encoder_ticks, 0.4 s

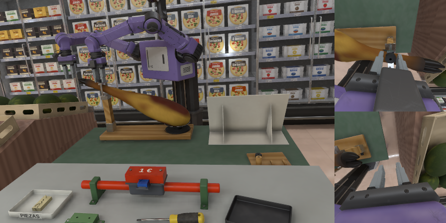R joints 128 44 55 80 83 107 -42, 569 -302 1173, 0 1 -100, 58 -82 0, 33. L joints 132 -10 50 68 -5 -88 101, 500 -78 1152, 0 1 -100, 38 -92 -1, 37. Torso joints 838. Base. Camera 1244 1258 1383, -65 -70 -29, -71 70 -9
3502,2550,2670,2956,2995,3262,1566,33,3553,1936,2621,2827,1987,1043,3202,37,838,0,0,2048

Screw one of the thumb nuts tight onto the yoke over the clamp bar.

3502,2550,2670,2956,2995,3262,1567,33,3554,1937,2620,2827,1987,1044,3203,20,838,0,0,2048
